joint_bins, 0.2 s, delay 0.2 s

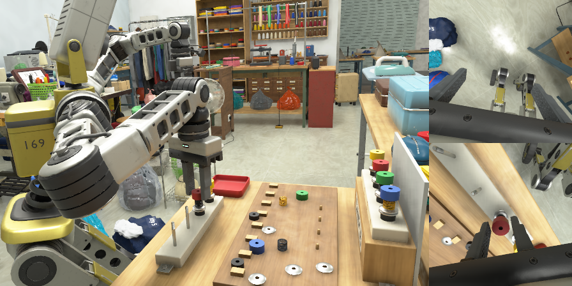R joints 114 99 -95 138 -79 105 15, 248 -354 75, 0 0 -100, -44 90 0, 35. L joints 135 44 -110 100 123 -97 52, 404 199 212, 0 0 -100, 0 -100 0, 110. Torso joints 284. Base. Camera 32 -1014 377, 35 89 -27, 92 -38 -6

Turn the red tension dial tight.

123 128 132 128 128 127 42 81 128 128 128 128 128 128 128 255 128 128 128 128
